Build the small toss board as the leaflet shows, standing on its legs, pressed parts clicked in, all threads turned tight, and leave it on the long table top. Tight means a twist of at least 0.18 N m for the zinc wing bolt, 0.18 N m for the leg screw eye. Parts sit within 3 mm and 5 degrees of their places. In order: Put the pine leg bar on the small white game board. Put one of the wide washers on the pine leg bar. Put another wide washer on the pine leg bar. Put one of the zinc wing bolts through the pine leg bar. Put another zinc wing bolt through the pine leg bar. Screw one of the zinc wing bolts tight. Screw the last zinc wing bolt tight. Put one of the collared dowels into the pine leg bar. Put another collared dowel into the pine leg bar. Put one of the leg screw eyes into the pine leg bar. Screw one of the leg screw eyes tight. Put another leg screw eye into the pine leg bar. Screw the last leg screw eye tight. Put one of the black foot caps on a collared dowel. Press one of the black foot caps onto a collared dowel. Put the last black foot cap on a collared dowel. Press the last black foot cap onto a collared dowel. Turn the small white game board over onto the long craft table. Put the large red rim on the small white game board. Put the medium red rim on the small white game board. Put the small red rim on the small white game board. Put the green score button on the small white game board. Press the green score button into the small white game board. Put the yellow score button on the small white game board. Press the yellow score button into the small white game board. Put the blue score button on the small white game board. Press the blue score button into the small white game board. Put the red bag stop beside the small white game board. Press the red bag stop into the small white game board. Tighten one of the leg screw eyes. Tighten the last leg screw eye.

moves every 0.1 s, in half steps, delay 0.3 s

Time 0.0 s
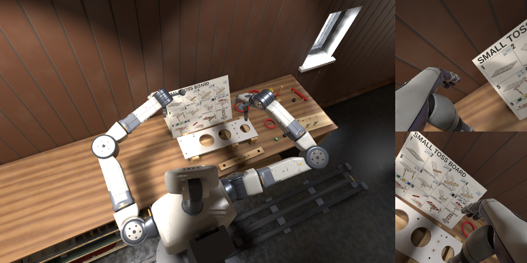C557 R571754456500600500458500591096t515488623i521606624m504606625r487607622l472604602e637729377 L468761462500600500542500409096t515512623i521394624m504394625r487393622l472396602e422726378

hold
R500498500 L500498500
R500490500e500490500 L500490500e500490500
R500482500e500480500 L500480500e500480500
R500472500e500470500 L500472500e500470500
R500464500e500464500 L500464500e500464500
R500454500e500458500 L500454500e500456500
R500446500e498454501 L500448500e502452499
R500448500e498456501 L500450500e502454499
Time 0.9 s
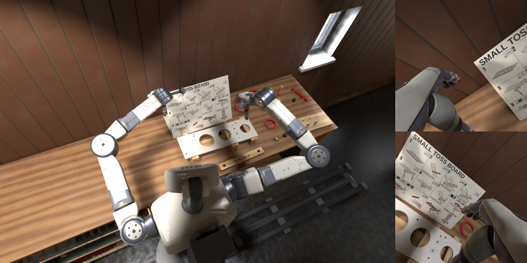C557 R571750456500600500458500591096t515488623i521606624m504606625r487607622l472604602e637726377 L468758462500600500542500409096t515512623i521394624m504394625r487393622l472396602e422722378

R500456500e498458501 L500454500e500458500
R500460500e500458500 L500458500e500458500
R500458500e500458500 L500458500e500458500
R500458500e500458500 L500460500e500458500
R500458500e500458500 L500456500e500458500
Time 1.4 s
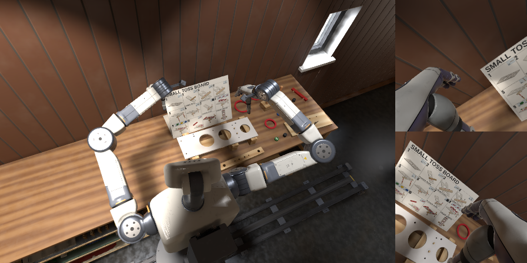C557 R571738456500600500458500591096t515488623i521606624m504606625r487607622l472604602e637714378 L467745462500600500542500409096t515512623i521394624m504394625r487393622l472396602e422711378

R500458500e500458500 L500458500e500458500
R500460500e500458500 L500460500e500458500
R500460500e500460500 L500462500e500460500
R500462500e500462500 L500462500e500462500
R500460500e500460500 L500460500e500462500
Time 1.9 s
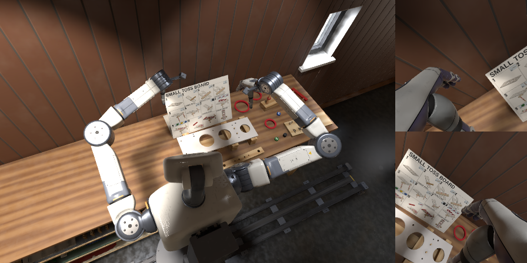C557 R571727456500600500458500591096t515488623i521606624m504606625r487607622l472604602e637703378 L467734462500600500542500409096t515512623i521394624m504394625r487393622l472396602e422700378

R500460500e500460500 L500460500e500460500
R500460500e500460500 L500460500e500460500
R500462500e500460500 L500460500e500460500
R500458500e500460500 L500458500e500460500
R500460500e500460500 L500460500e500460500
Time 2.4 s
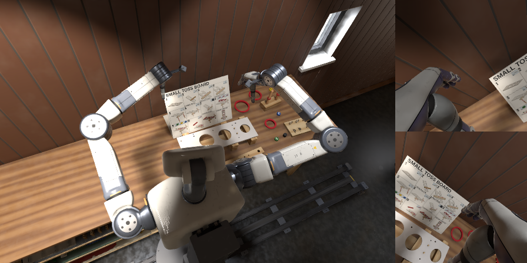C557 R571717456500600500458500591096t515488623i521606624m504606625r487607622l472604602e637693378 L468724462500600500542500409096t515512623i521394624m504394625r487393622l472396602e422690378

R500460500e500460500 L500460500e500460500
R500460500e500460500 L500460500e500460500
R500462500e500460500 L500462500e498460501
R500458500e500458500 L500460500e500458500
R500458500e500458500 L500458500e500458500
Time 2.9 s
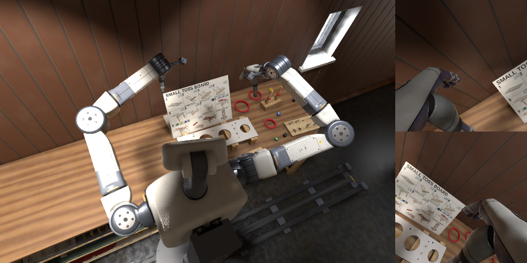C557 R571706456500600500458500591096t515488623i521606624m504606625r487607622l472604602e637683378 L467714462500600500542500409096t515512623i521394624m504394625r487393622l472396602e422679378

R500460500e500460500 L500458500e500458500
R500460500e500460500 L500460500e500458500
R500462500e500460500 L500462500e500460500
R500468500e502462499 L500468500e498464501
R500478500e502468499 L500478500e497472502
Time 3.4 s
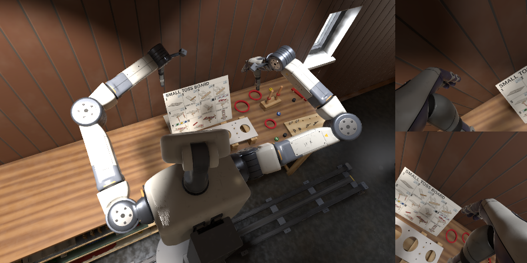C557 R571696456500600500458500591096t515488623i521606624m504606625r487607622l472604602e637672378 L467703462500600500542500409096t515512623i521394624m504394625r487393622l472396602e422668378

R500488500 L500488500
hold
hold
hold
hold
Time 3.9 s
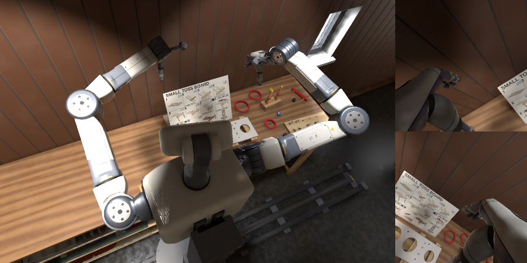C557 R571689456500600500458500591096t515488623i521606624m504606625r487607622l472604602e637664377 L468696462500600500542500409096t515512623i521394624m504394625r487393622l472396602e422660378

hold
B500498500
B500492500
B500483500
B500474500
B500466499
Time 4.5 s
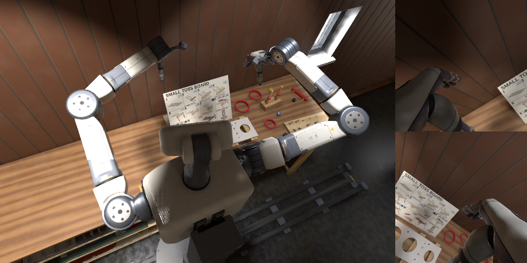C557 R571689456500600500458500591096t515488623i521606624m504606625r487607622l472604602e637664378 L468696462500600500542500409096t515512623i521394624m504394625r487393622l472396602e422661378

B500458499
B500451499
B500446500
R500500500 B500440500
B500436499
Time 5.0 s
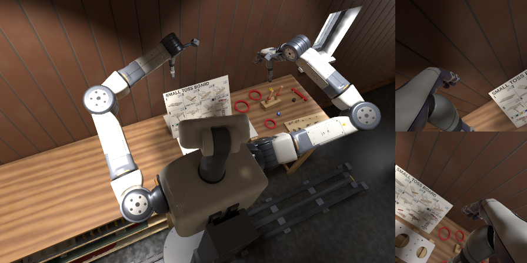C557 R585689462500600500458500591096t515488623i521606624m504606625r487607622l472604602e651664384 L482696468500600500542500409096t515512623i521394624m504394625r487393622l472396602e436661385

B501433499
B501431499
B500431499
B500432499
B500434500
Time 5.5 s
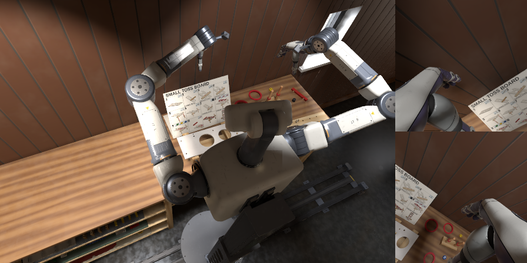C557 R616689476500600500459500591096t515488623i521606624m504606625r487607622l472604602e682664398 L512696482500600500541500409096t515512623i521394624m504394625r487393622l472396602e467661399

B500436500
B501440499
B501446499
B500451499
B500457500
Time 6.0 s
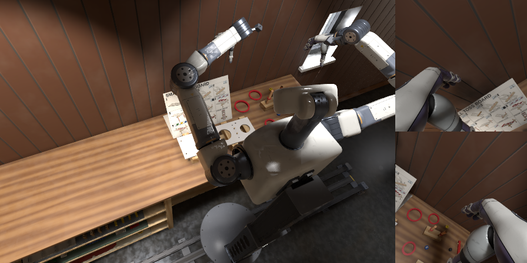C557 R651689492500600500459500591096t515488623i521606624m504606625r487607622l472604602e716664413 L547696498500600500541500409096t515512623i521394624m504394625r487393622l472396602e501661415

B500465500
B500473500
B501482500
B501491500
hold
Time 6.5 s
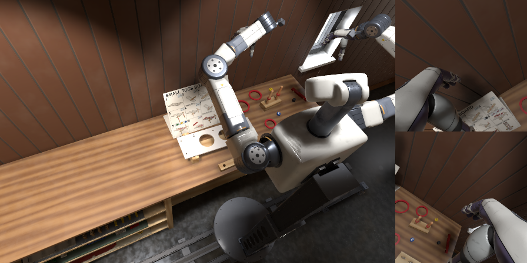C557 R675689503500600500459500591096t515488623i521606624m504606625r487607622l472604602e740664423 L571696510500600500541500409096t515512623i521394624m504394625r487393622l472396602e524661426

hold
hold
hold
hold
hold
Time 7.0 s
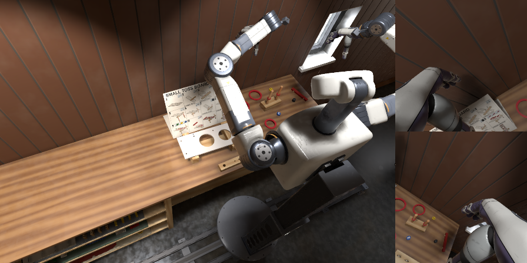C557 R678689505500600500459500591096t515488623i521606624m504606625r487607622l472604602e744664426 L575696512500600500541500409096t515512623i521394624m504394625r487393622l472396602e529661428

hold
hold
hold
hold
hold
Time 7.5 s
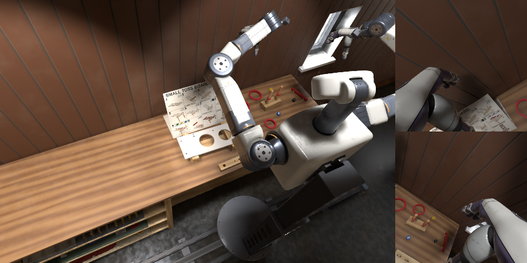C557 R679689505500600500459500591096t515488623i521606624m504606625r487607622l472604602e744664426 L575696512500600500541500409096t515512623i521394624m504394625r487393622l472396602e529661428

hold
L506504501499502498500
L511512498498506494500
L521520496495512489500e492510498
L529526493493516483500e492508498
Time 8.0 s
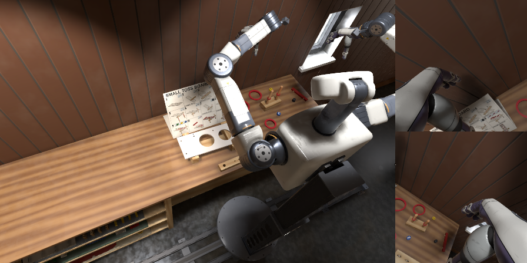C557 R679689505500600500459500591096t515488623i521606624m504606625r487607622l472604602e744664426 L575696511500600500541500409096t515512623i521394624m504394625r487393622l472396602e529661428

L539530491493520478500e490510499
L549534487492524474500e486518500
L558536483491526468500e484520498
L567534477491528461500e482526498
L572528474492528455500e479532497
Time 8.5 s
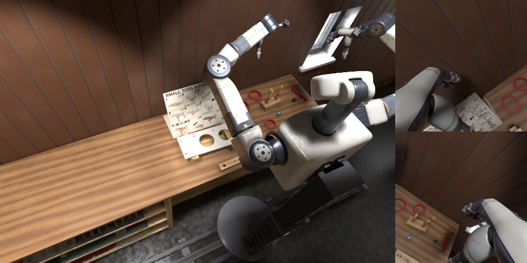C557 R678689505500600500459500591096t515488623i521606624m504606625r487607622l472604602e744664426 L582701510511599495530492405096t515512623i521394624m504394625r487393622l472396602e527663428

L577520471494526447500e475534495
L580510469494522440500e479534497
L578498470493516435500e478538495
L576484474493508428500e479544497
L570470482490500423500e476550492
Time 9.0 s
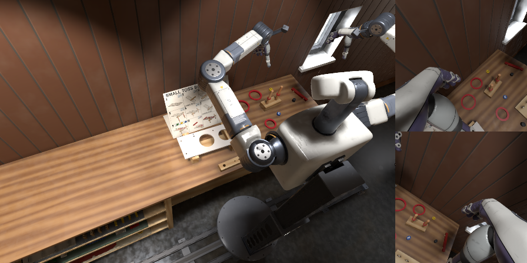C557 R679689505500600500459500591096t515488623i521606624m504606625r487607622l472604602e744664426 L600709503542589481501479402096t515512623i521394624m504394625r487393622l472396602e523670428

L556458494486490418500e478554493
L539450508479478413500e480556492
L517448525470468412500e481562493
L493452540462458410500e484564491
L470468556453452411500e489564491
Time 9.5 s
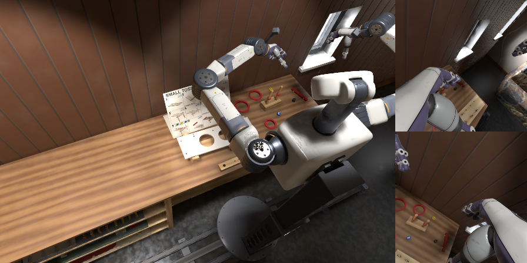C557 R679689505500600500459500591096t515488623i521606624m504606625r487607622l472604602e744664426 L621702497585545473482478404096t515512623i521394624m504394625r487393622l472396602e518680427

L447492569442446412500
L427522575432442415500
L415562571426440422500e496574483
L408598561421438428500e501574483
L409638541416440435500e501570480
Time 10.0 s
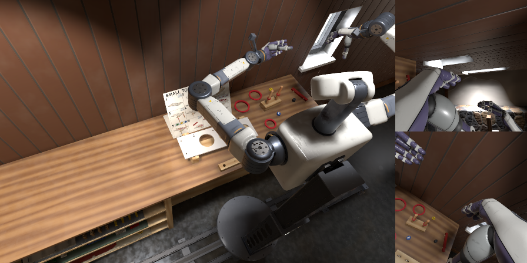C557 R679689505500600500459500591096t515488623i521606624m504606625r487607622l472604602e744664426 L618689510594467509492453412096t515512623i521394624m504394625r487393622l472396602e514696425

L415666513412440443500e503566479
L427684484408444451500e503564476
L444696451405448458500e505560475
L461696420405454465500e505556475
L478686390405460472500e507554474
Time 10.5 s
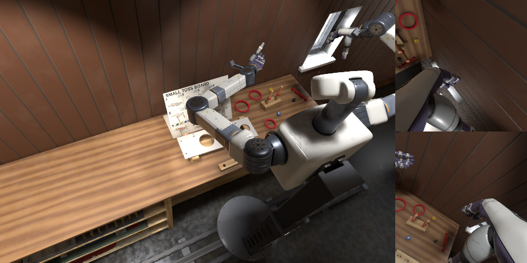C557 R679689505500600500459500591096t515488623i521606624m504606625r487607622l472604602e744664426 L593717526541457581486410459096t515512623i521394624m504394625r487393622l472396602e514714420

L491668367406468478500e508552473
L503642352408474484500e508546473
L511620342410480487500e510544475
L517592340417486490500e510540475
L517566345423492493500e510536475
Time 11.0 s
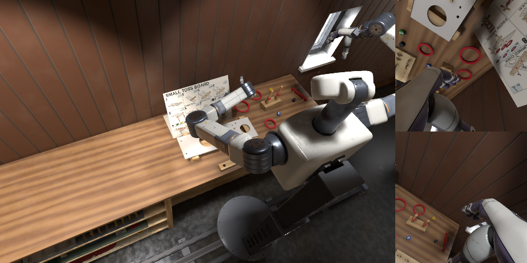C557 R679689505500600500459500591096t515488623i521606624m504606625r487607622l472604602e744664426 L582768504501531595462412529096t515512623i521394624m504394625r487393622l472396602e515729413

L517544352427496495500e509532477
L515528363435500495500e510530479
L512514380443504497500e508526480
L508502396450506497500e508522483
L506496412457506497500e507518486
